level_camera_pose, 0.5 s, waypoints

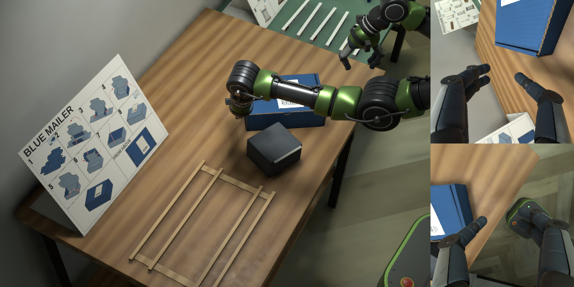R 429 1274 1390, 9 99 11, 99 -10 12, 53, tips 0 -35 146, 12 34 146, -12 35 147. L 58 1290 1277, -6 60 79, 5 80 -60, 42, tips 0 30 146, 12 -29 147, -12 -29 147. Base. Camera 1444, 0 76 65, 100 0 0
R607819597509599511599490512053t500500500i500500500m500500500 L515822569494560579505580440042t500500500i500500500m500500500 B500500500

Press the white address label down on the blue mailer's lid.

Rm500500499 L515814569494560579505580440052t500505500i500495499m500495500
